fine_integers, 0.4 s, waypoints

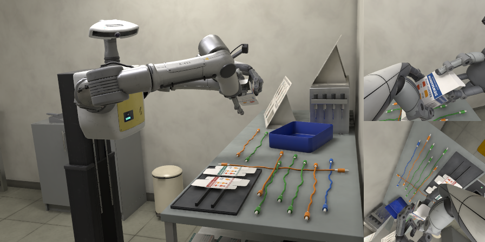R 623 -90 393, 5 99 -10, 10 -11 -99, 62, tips 15 28 134, 25 64 135, 5 150 123, -11 64 131. L 619 -40 355, 18 -46 -87, -98 -14 -13, 63, tips 12 -11 134, 26 -89 136, 7 -90 135, -11 -46 60. Base. Camera 945 -1412 563, -38 90 -21, 92 37 -7
62253,-9016,39309,-16757,-485,-1138,6247,1489,2812,13394,2475,6378,13525,541,14980,12333,-1118,6443,13134,61877,-4026,35466,21057,-18955,6758,6260,1205,-1061,13374,2574,-8892,13566,683,-8989,13515,-1066,-4621,6014,0,0,0

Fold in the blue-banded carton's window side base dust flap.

63406,-12383,39729,-16817,-755,-344,6206,1509,2834,13392,2476,6372,13526,541,14968,12324,-1115,6464,13142,61883,-4049,35468,21054,-18959,6757,4758,908,-2778,13177,2453,-8116,13464,607,-7998,13405,-1061,-4540,6072,-6,4,-2
